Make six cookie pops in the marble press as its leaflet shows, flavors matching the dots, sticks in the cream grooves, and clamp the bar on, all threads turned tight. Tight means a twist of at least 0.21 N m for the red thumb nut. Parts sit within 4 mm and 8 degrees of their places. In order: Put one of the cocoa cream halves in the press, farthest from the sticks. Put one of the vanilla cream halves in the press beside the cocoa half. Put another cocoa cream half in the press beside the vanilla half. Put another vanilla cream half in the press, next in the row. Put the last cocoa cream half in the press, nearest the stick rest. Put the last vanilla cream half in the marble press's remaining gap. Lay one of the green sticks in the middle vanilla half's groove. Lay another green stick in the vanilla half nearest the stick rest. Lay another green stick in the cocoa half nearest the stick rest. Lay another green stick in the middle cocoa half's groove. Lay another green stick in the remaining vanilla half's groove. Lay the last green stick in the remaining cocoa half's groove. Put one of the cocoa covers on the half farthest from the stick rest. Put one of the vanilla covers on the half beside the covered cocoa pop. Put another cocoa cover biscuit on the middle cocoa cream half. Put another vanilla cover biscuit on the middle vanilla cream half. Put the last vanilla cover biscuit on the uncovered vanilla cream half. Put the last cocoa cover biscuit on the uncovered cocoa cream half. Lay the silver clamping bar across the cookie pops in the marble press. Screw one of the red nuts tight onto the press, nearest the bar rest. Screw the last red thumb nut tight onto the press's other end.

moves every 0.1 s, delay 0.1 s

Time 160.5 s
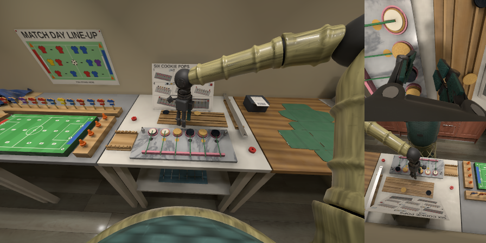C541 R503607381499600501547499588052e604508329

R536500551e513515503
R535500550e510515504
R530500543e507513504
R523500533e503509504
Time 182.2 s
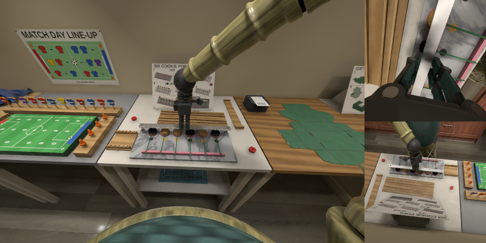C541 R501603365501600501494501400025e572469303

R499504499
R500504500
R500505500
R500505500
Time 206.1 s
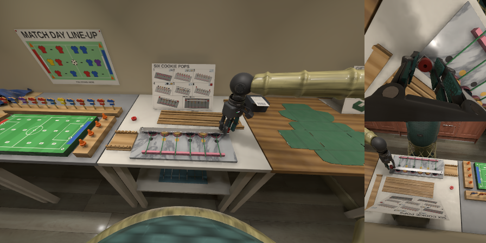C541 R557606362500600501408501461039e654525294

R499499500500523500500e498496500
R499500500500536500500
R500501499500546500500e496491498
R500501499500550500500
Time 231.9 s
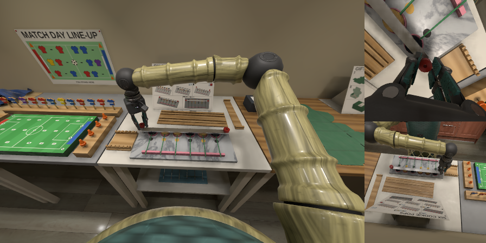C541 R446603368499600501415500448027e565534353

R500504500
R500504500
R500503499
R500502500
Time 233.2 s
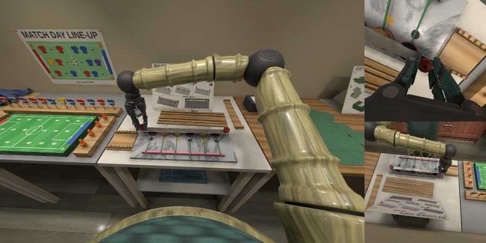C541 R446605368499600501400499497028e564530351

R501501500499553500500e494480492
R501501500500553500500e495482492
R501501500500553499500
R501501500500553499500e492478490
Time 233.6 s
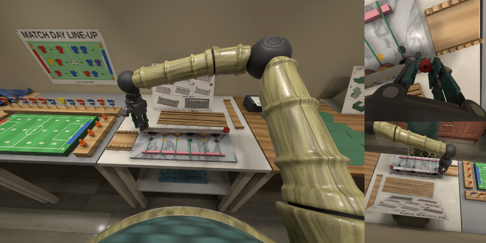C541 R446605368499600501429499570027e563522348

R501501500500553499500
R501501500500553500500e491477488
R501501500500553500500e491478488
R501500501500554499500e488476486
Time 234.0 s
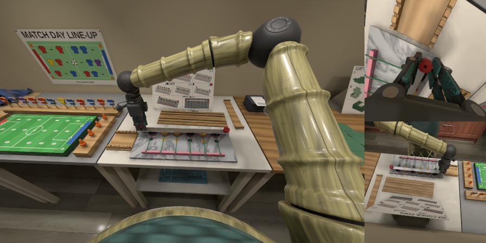C541 R446605368499600500502500600027e559512344

R501500501500555499500
R501500501500555499500e484472482
R502500501500555499500e483473481
R502500501501556499500e481473479
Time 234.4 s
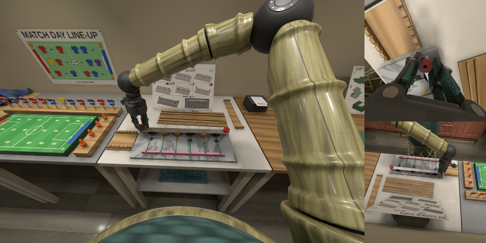C541 R446606368499600500581501558027e551498335

R502500501501556499500
R502500501500555499500e476473475
R502500501500555499500e475475474
R502500501501556499500
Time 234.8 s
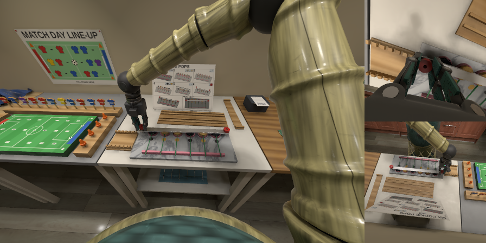C541 R446606368499600500599501488027e544490328

R502499501501556499500e470476471
R502499501501555499500
R503499502500550499500
R503499502501540499500e476487477
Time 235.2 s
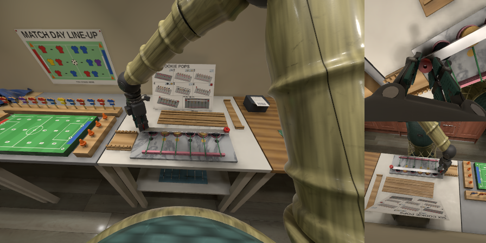C541 R445606368499600500549501413027e528478313

R502499502501526499500
R502499502501512499500
hold
hold
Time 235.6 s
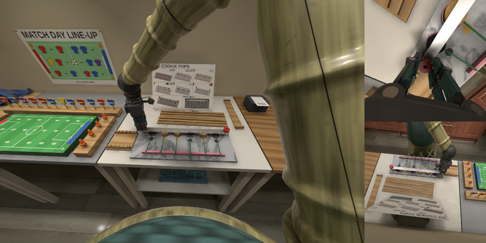C541 R446606368499600500519500402027e524477310

R500500500500500500500
hold
hold
hold
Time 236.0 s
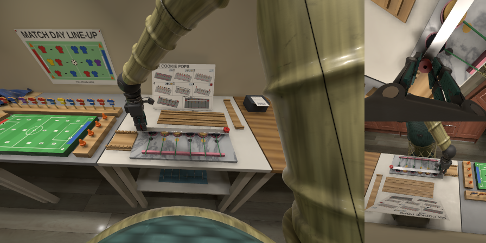C541 R445606368499600500518500402027e524477309

R502499501501493499511
R502499502501484499500
R502499501500468500500e521509518
R501500500499453500500
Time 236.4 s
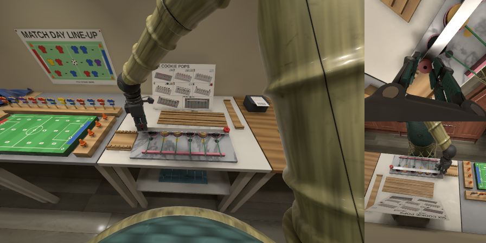C541 R446605368500600501536501407039e529478313

R501501500500446500500e531520529
R499500499500445500500
R499500499500446500500e528523528
R499500500500446500500
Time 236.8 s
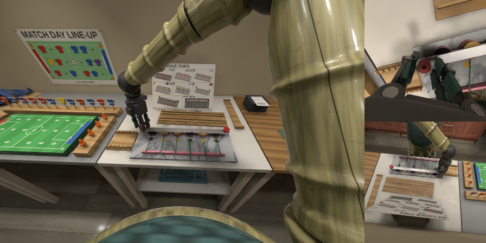C541 R446605368499600501593501462039e542487325

R500501500500445500500e524526525
R499500500500445500500e522528524
R500500500500446500500e519527522
R500500500500446500500e517526519
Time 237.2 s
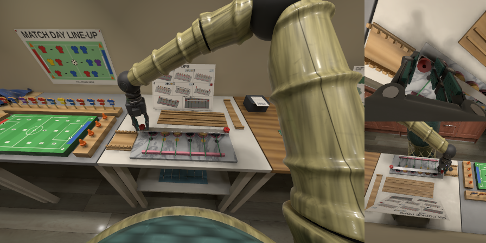C541 R446605368499600501594501534039e550496333

R499500499500445500500e515527518
R499500499500446499500e514526517
R500500499500446499500
R500500500500446500500e511525514
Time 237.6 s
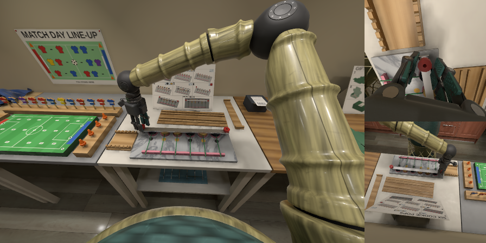C541 R446606368500600501528500596039e558510342

R500500500500446500500
R500501500500447500500e508523511
R499500499500448500500e508523511
R499500499500448500500
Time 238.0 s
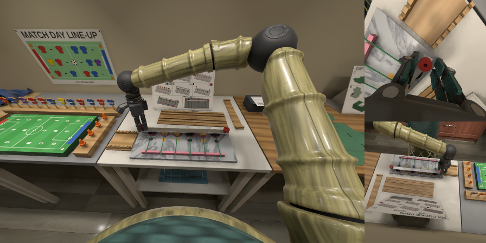C541 R446605368499600501457499590039e561518347

R500500500500448500500e505521509
R499500499500448500500
R500500500500449500500e504519507
R500500500500448500500e503520507
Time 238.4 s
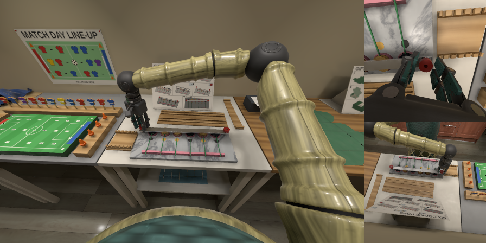C541 R446605368499600501405499532039e564527350

R500500500500448500500e503519507
R500500500500448499500e502517506
R499500499500453500500
R499500500500462500500e502511503
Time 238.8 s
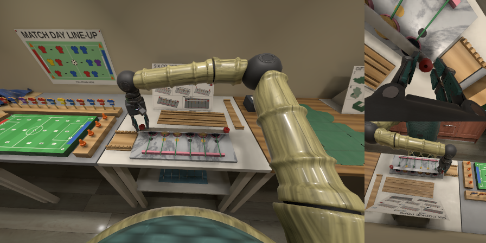C541 R446605368500600500411500455039e565535353

R500500500501475500500
R500500500500489500500
hold
R500500500
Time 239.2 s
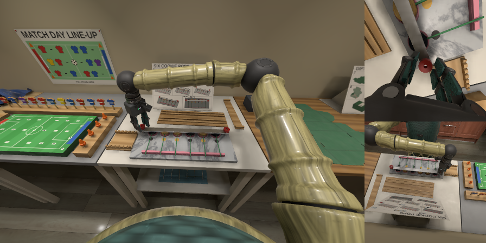C541 R446605368499600501436500423039e566538354

hold
R500500499500506500487
R500500499500516500500e500497499
R500500500500528500500
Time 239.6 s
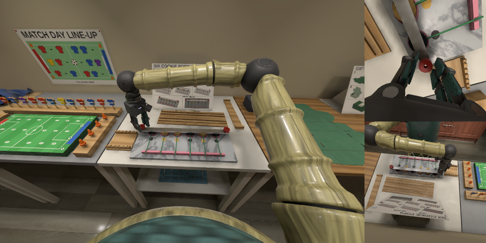C541 R446605368499600500433500426035e566538354

R500500500500541500500e499487496
R500500500500549500500e498486496
R500500500500551500500e497484495
R500500500500551500500e496483494
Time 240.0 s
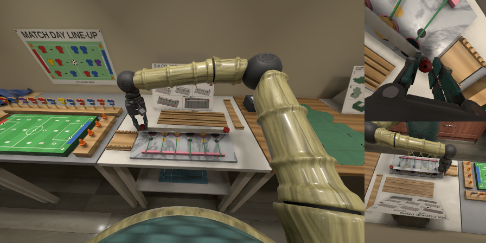C541 R446606368499600500403499474028e565533353

R500500500500551500500e496482493
R501500500500552500500e495480492
R501500500500552499500e495480492
R501500500500551499500e494480492
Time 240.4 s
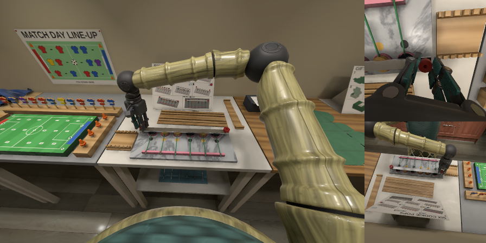C541 R446605368499600500414499551028e564525350

R501500500500552499500e493478490
R501500500500554500500e492477489
R501500500500554500500e492477488
R501500500500554499500e490476487
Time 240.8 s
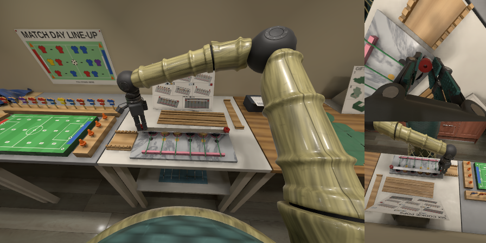C541 R446605368499600500477499597028e561516346

R501500500500554499500
R501501500500554499500e487474485
R501501500500554499500e486476485
R501501500500554499500
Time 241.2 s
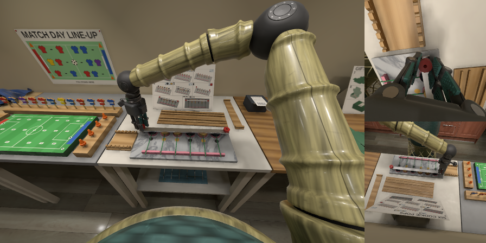C541 R446605368499600500556500583028e556505340

R501500500500554499500e482473480
R501500500501554499500e482475480
R502500500501554499500
R502500501500554499500e476474475
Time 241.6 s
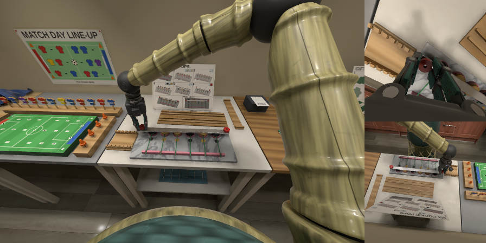C541 R445606368499600501600501504028e546491329

R502500501500554499500
R502500501500554499500e472477473
R502500501501553499500
R502500501501551499500e470480472
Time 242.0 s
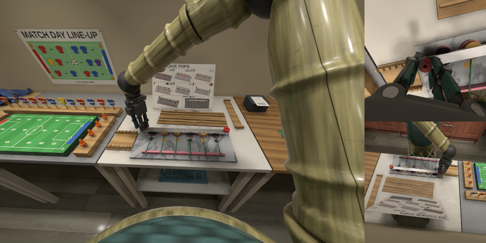C541 R446605368499600500578501437028e537484321

R502500501501543499500
R502500501500532499500
R502500501500517499500
R502500501501505499500
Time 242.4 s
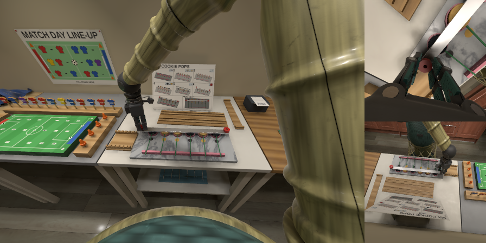C541 R446606368499600500524500403028e526477312

hold
hold
R500500500500500500500
hold
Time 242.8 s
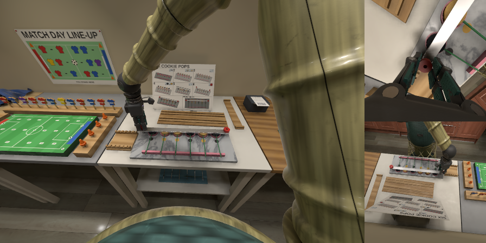C541 R446606368499600500519500402028e525477310

hold
hold
R502500501501492499511
R502500501501483499500
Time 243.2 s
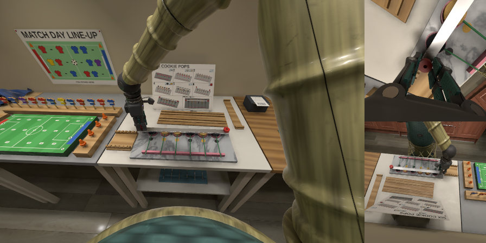C541 R445606368499600500520501402028e525477310

R502500501500468499500e520510518
R501500500500453500500
R500501500500446500500e531520529
R499500499500445500500
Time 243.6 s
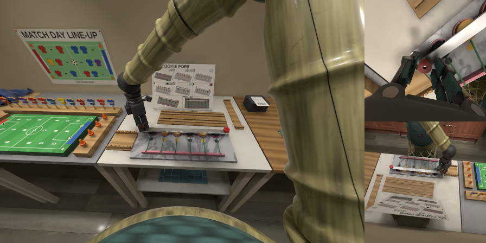C541 R446606368499600501561501421039e533481317

R499500500500445500500e527524527
R500500500500445500500
R500500500500445500500e523526525
R499500499500445499500e521528524
